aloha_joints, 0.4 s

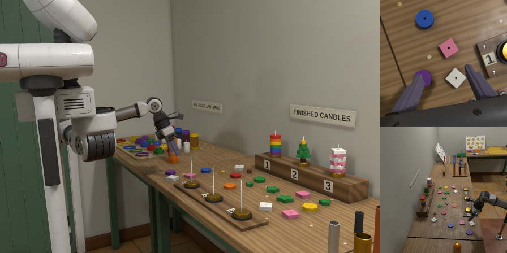R joints -108 87 77 117 89 81 -9, 594 328 123, 37 -1 -93, -1 -100 1, 68. Torso joints 578. Base. Camera 161 -1128 483, 32 93 -17, 94 -33 -3
[-1.888, 1.523, 1.346, 2.049, 1.557, 1.417, -0.152, 0.62, 0.578, 0.000, 0.000, 0.000]

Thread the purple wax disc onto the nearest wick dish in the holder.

[-1.926, 1.446, 1.443, 1.914, 1.635, 1.349, 0.021, 0.62, 0.579, 0.000, 0.000, 0.000]
